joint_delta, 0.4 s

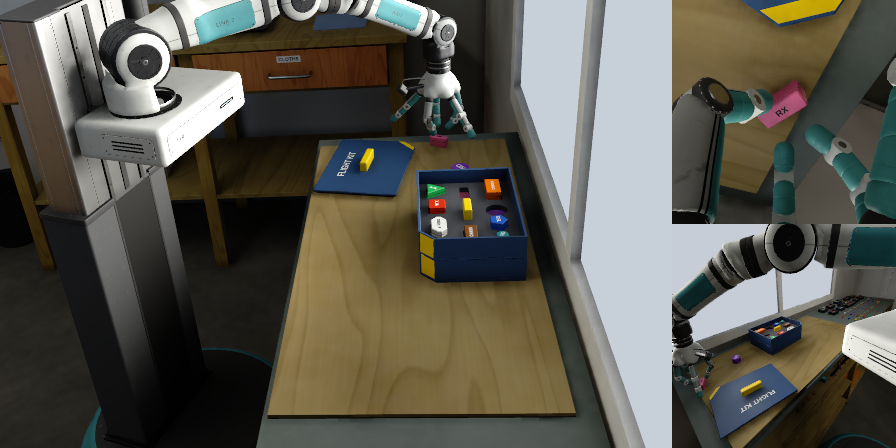R joints -53 76 42 0 62 -24, 501 580 862, 0 -1 -100, 23 97 -1, 37, tips 0 -27 147, 113 -37 129, 16 22 147, -15 21 146, -113 -36 129. Torso joints 761. Base. Camera 1029 -1208 1708, -37 78 -52, 92 38 -8

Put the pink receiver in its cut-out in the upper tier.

R500507495502494496501t500500500i501500499m500500500r500500500l501500500
